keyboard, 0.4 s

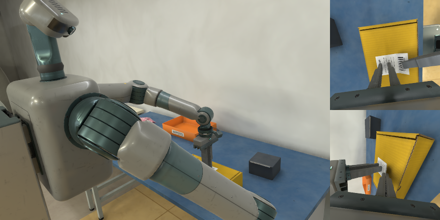R 84 647 1015, 38 54 75, -40 83 -39, 0. L 135 653 1069, 0 100 0, -72 0 -69, 20. Base. Camera 751, -3 31 95, 99 11 0

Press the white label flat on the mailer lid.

R> d2 r3 w2 z11
